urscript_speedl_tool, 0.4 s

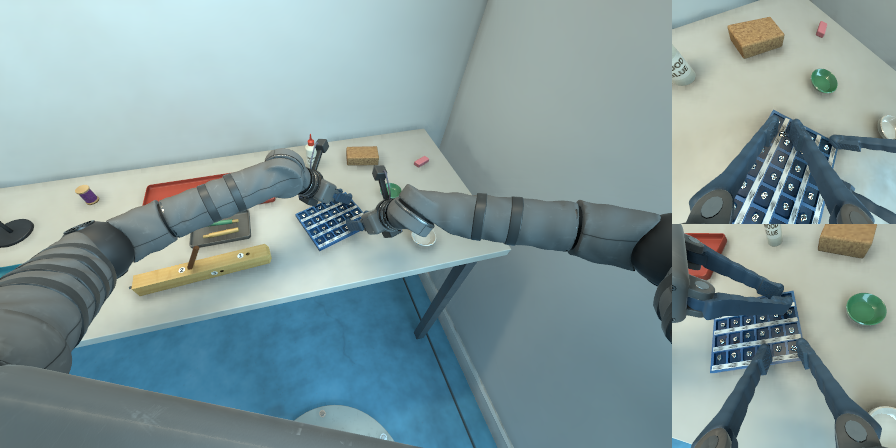R 63 591 483, -32 78 54, 86 0 52, 40. L 17 586 565, 49 74 46, 75 -10 -65, 18. Camera 621, 0 78 62, 100 0 0

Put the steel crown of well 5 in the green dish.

speedl(in_tool([0.000, 0.000, 0.000, 0.00, 0.00, 0.00]), a=5) # right
rq_move(173) # right
speedl(in_tool([-0.006, -0.008, 0.006, 0.00, 0.00, 0.00]), a=5) # left
rq_move(219) # left
